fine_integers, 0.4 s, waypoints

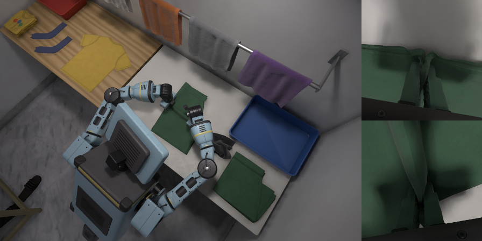R 624 -100 17, 0 1 -100, 100 2 0, 8. L 626 108 19, 1 0 -100, 100 1 1, 7. Base. Camera 264 -347 1267, 25 25 -94, 62 -78 -5
62429,-9984,1710,-21957,-22417,-88,759,62567,10753,1876,22029,22308,27,724,0,0,0

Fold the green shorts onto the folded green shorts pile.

62517,-10101,3205,-21972,-22415,-12,583,62594,10843,3369,22038,22359,16,501,5,8,0
